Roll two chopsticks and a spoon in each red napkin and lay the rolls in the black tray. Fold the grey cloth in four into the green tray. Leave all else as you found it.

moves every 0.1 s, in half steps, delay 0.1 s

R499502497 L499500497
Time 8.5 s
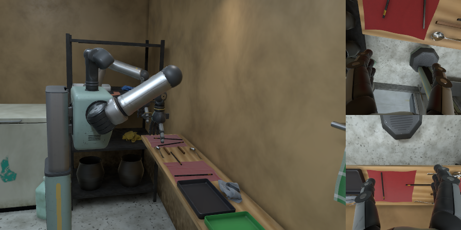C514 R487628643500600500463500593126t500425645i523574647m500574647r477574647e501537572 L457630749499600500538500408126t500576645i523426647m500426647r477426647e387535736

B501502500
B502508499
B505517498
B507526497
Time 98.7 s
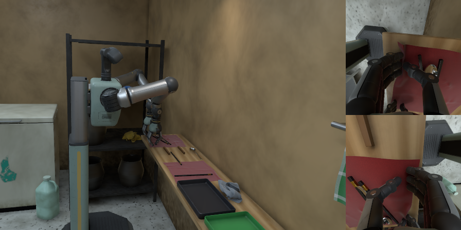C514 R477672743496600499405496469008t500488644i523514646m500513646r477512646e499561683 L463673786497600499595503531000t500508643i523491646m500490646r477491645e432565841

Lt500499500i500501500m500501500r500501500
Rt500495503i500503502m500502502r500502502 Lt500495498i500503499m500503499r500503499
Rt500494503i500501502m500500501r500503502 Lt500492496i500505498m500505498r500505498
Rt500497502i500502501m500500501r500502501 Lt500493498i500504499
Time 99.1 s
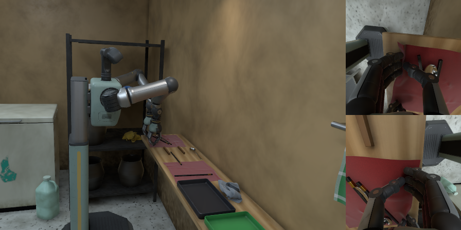C514 R477672743496600499405496469000t500493643i523511646m500511646r477509646e499561683 L463673786497600499595503530000t500507643i523493645m500490646r477492645e432565841

Rt500504498i500498499m500497499r500497499 Lt500493497
Rt500510496i500495498m500495498r500495498 Lm500506498r500502500
Rr500495498 Lt500493497i500501500
Rm500496498
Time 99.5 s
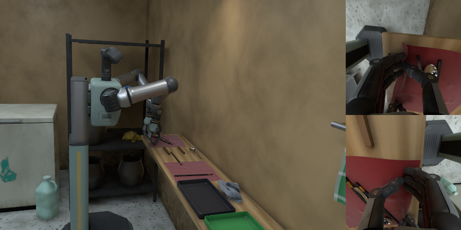C514 R477672743496600499405496469000t500495642i523509645m500509646r477506645e499561683 L464673786497600499595503531000t500506643i523495644m500490646r477496644e432565841

Rt500495503i500503502m500500501r500503502 Li500501500
Rt500498503i500500502m500497501r500500502 Lm500507498r500501499
Rt500499503i500499502r500499502
Rt500502501i500496500m500495500r500496500 Lt500492497
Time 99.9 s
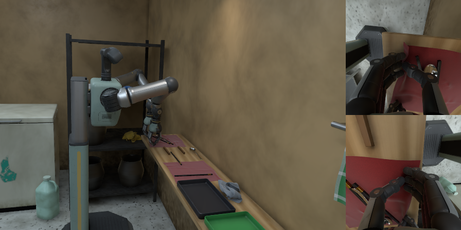C514 R477672743496600499405496469000t500493644i523509646m500509647r477506646e499561683 L464673786497600499595503531000t500506643i523496645m500490646r477497644e432565841

Rt500504500i500495500m500494499r500495500 Li500501499
Rt500504500i500495500m500493499r500495500
Ri500495500m500493499 Lm500508498
Rt500502500i500498500m500495499r500499500 Lt500492496r500501500
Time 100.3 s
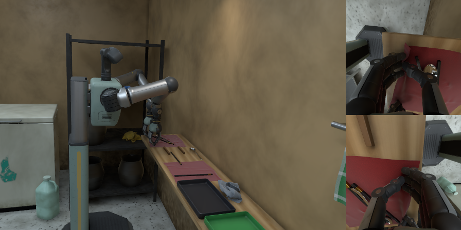C514 R477672743496600499405496469000t500495645i523504647m500508648r477502647e499561683 L464673786497600499595503531000t500506643i523497644m500489646r477497644e432565841

Rt500507497i500498499m500493497r500497499
Rt500512494i500496498m500491496r500495498
Rt500515492i500494497m500489495r500493497
Li500501500
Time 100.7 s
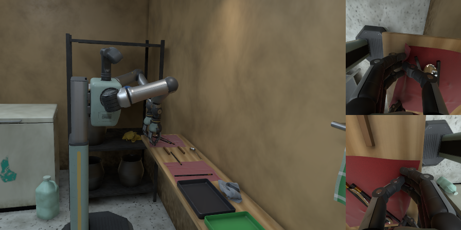C514 R477672743496600499405496469000t500496645i523500645m500508648r477497646e499561683 L464673786497600499595503531000t500506643i523497644m500489646r477498644e432565841

Rr500497498
Rr500499499
hold
hold
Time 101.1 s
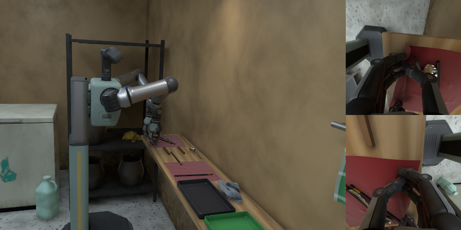C514 R477672743496600499405496469000t500497644i523496644m500509648r477493643e499561683 L464673786497600499595503531000t500506643i523498644m500489646r477498644e432565841

hold
Rt500512494
hold
hold
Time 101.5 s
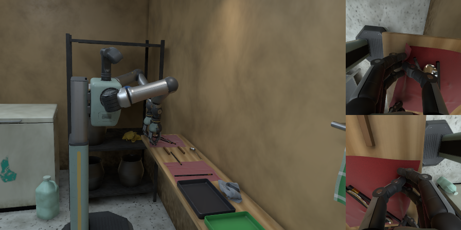C514 R477672743496600499405496469000t500497644i523496644m500509648r477493643e499561683 L464673786497600499595503531000t500506643i523498644m500489646r477498644e432565841

hold
hold
hold
hold
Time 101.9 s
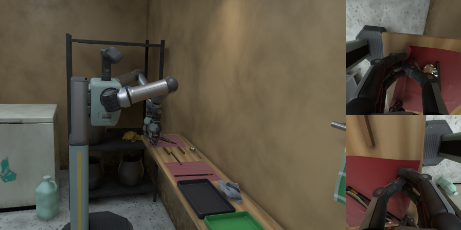C514 R477672743496600499405496469000t500497644i523496644m500509648r477493643e499561683 L464673786497600499595503531000t500506643i523498644m500489646r477498644e432565841

hold
hold
hold
hold
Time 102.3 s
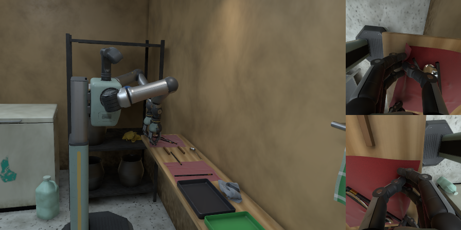C514 R477672743496600499405496469000t500497644i523496644m500509648r477493643e499561683 L464673786497600499595503531000t500506643i523498644m500489646r477498644e432565841

hold
hold
hold
hold
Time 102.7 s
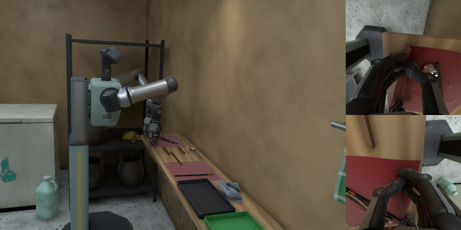C514 R477672743496600499405496469000t500497644i523496644m500509648r477493643e499561683 L464673786497600499595503531000t500506643i523498644m500489646r477498644e432565841

hold
hold
hold
hold
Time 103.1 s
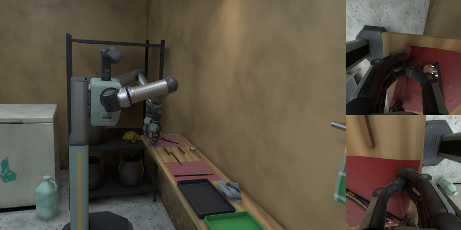C514 R477672743496600499405496469000t500497644i523496644m500509648r477493643e499561683 L464673786497600499595503531000t500506643i523498644m500489646r477498644e432565841

hold
hold
hold
hold
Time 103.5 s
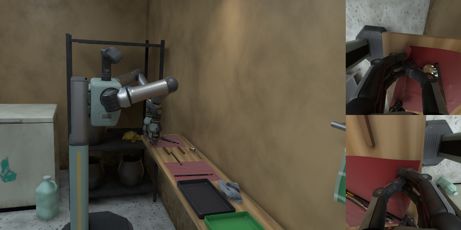C514 R477672743496600499405496469000t500497644i523496644m500509648r477493643e499561683 L464673786497600499595503531000t500506643i523498644m500489646r477498644e432565841

hold
hold
hold
hold
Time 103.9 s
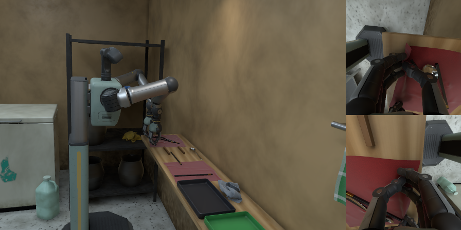C514 R477672743496600499405496469000t500497644i523496644m500509648r477493643e499561683 L464673786497600499595503531000t500506643i523498644m500489646r477498644e432565841

hold
hold
hold
hold
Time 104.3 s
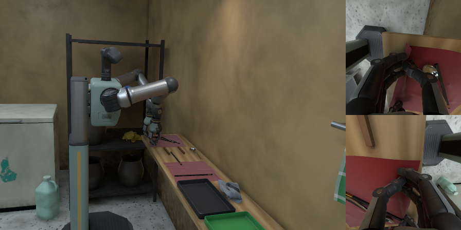C514 R477672743496600499405496469000t500497644i523496644m500509648r477493643e499561683 L464673786497600499595503531000t500506643i523498644m500489646r477498644e432565841

hold
hold
hold
hold
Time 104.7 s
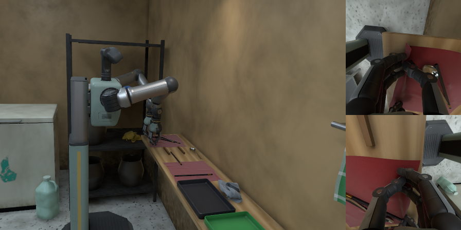C514 R477672743496600499405496469000t500497644i523496644m500509648r477493643e499561683 L464673786497600499595503531000t500506643i523498644m500489646r477498644e432565841

hold
hold
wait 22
R497500496 L498500499
R497496496t500510495i500502501m500489496r500502501 L498496499
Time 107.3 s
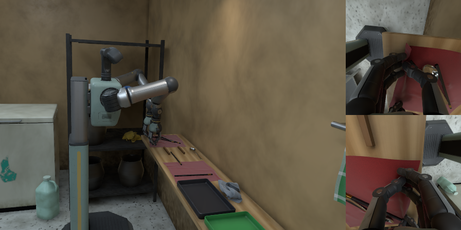C514 R477672743496600499405496469000t500497644i523496644m500509648r477493643e499561683 L464673786497600499595503531000t500506643i523498644m500489646r477498644e432565841

R498492499t500501498i500507502m500493497r500509502 L499492497
R498486499t500498500i500507503m500494498r500510503 L499492497m500509497
R502480496t500494500i500509502m500498498r500512502
R507474494t500498500i500504501m500496498r500506501
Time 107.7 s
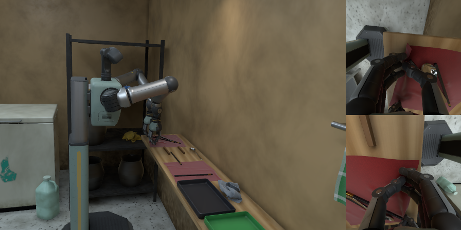C514 R477669743496600499405496469000t500495645i523502646m500509648r477501645e499559681 L464671786497600499595503531000t500506643i523498644m500489647r477498644e431564841

R511468490t500496500i500506501m500500499r500506501
R514464489t500498500i500503500m500499499r500502501
R514466489t500495500i500505500m500503499r500505500e492472483
R512472493t500492500i500507500m500506499r500507500
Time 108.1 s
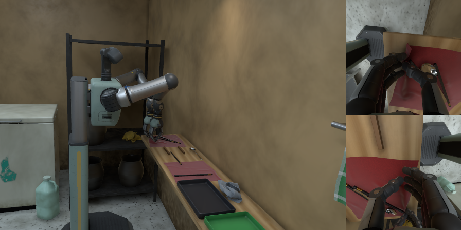C514 R480662741496600499405496469000t500491645i523507647m500508647r477507646e498555678 L464671786497600499595503531000t500506643i523498644m500489647r477498644e431564841

R507484494t500490500i500510500m500510500r500510500
Rt500490500i500510500m500510500r500510500
L498500499
R498502499i500504500
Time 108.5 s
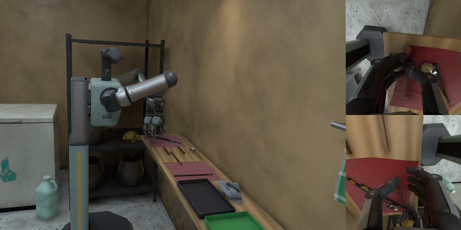C514 R482658740496600499405496469016t500482645i523516646m500517646r477516646e498552676 L464671786497600499595503531000t500506643i523498644m500489647r477498644e431564841

hold
hold
Rt500499500
hold
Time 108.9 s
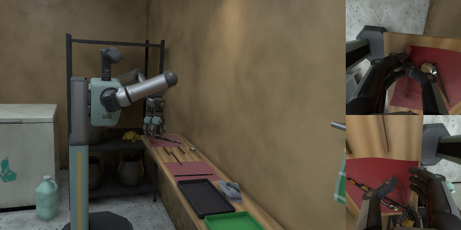C514 R482658740496600499405496469024t500479645i523520646m500520646r477520646e498552676 L464671786497600499595503531000t500506643i523498644m500489647r477498644e431564841

R506502505500494500500t500498500i500502500m500502500r500502500
R522504519500486500500t500498500
R536506532500478500500t500496500i500504500m500503500r500504500
R547506540500472500500t500497500
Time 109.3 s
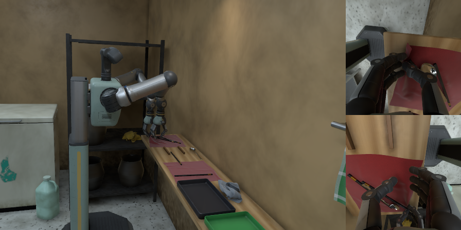C514 R486659744496600499408496460028t500476645i523522646m500522646r477522646e497552679 L464671786497600499595503531000t500506643i523498644m500489647r477498644e431564841

R554506545500470500500t500497500i500503500m500503500r500503500
R557506549501468498500t500497500i500502500m500503500r500503500
R557508549501466498500t500497500i500503500m500503500r500503500
R555508548500466500500t500497500i500503500m500503500r500503500e479506554
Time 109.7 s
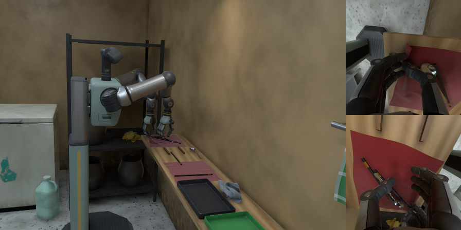C514 R499660755497600497421496439035t500473645i523525647m500525646r477526646e494554690 L464671786497600499595503531000t500506643i523498644m500489647r477498644e431564841

R548508543502470501500t500497500i500503500m500503500e479506550
R541508535503476499500t500497500i500503500m500503500r500503500
R530508525501482498500t500497500i500503500m500503500
R519510516501488498500t500497500r500503500
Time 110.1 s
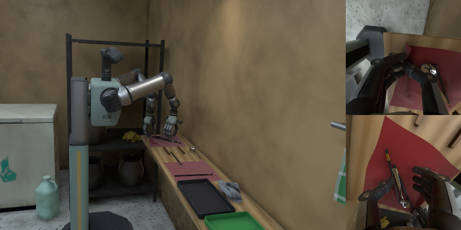C514 R508662764497600497434495425041t500470645i523529647m500529646r477529646e490556700 L464671786497600499595503531000t500506643i523498644m500489647r477498644e431564841

R509512509501494498500t500498500
R505514504500498500500m500501500r500501500
R502516501500498500500e506522507
R502518501500498500500e507524503
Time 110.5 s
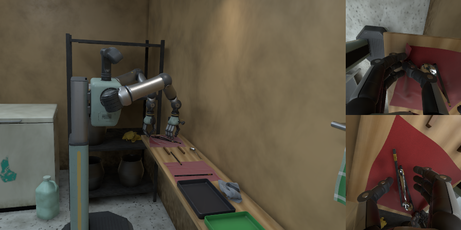C514 R510664765497600497437495423044t500468645i523530647m500530646r477531646e489558702 L464671786497600499595503531000t500506643i523498644m500489647r477498644e431564841

R502520501500498500500e504522506
R502520501e503524508
R500520500e504522506
R500518500498498499500e503524508
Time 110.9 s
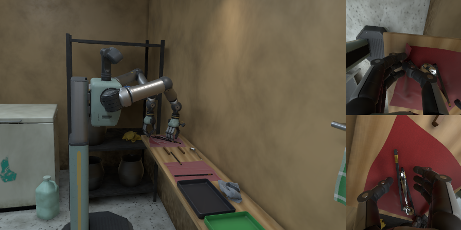C514 R511668766496600496438495422045t500468645i523530647m500530646r477531646e491563703 L464671786497600499595503531000t500506643i523498644m500489647r477498644e431564841

R500518500e502520505
R500516500
R498510499
R498504499
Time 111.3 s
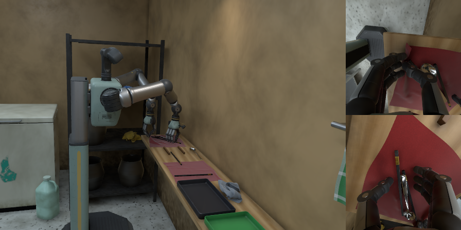C514 R511671766497600496438494421044t500468645i523530647m500530646r477531646e491567704 L464671786497600499595503531000t500506643i523498644m500489647r477498644e431564841

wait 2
R499500497
R497496496
R494496493500504500500
R491498487502510501500
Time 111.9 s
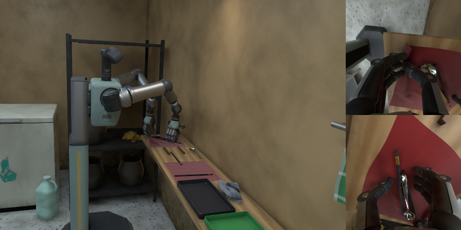C514 R511671766497600496438495422044t500468645i523530647m500530646r477531646e491567703 L464671786497600499595503531000t500506643i523498644m500489647r477498644e431564841

R487500481502516501500
R484502477499520502500
R483502479499520502500
R483500481500518500500
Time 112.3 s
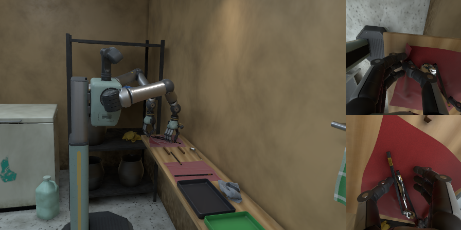C514 R508671762495600496429494430045t500468645i523530647m500530646r477531646e494567698 L464671786497600499595503531000t500506643i523498644m500489647r477498644e431564841

R482500483500518500500
R481500484500518500500
R483500485498516499500
R483502485498516499500
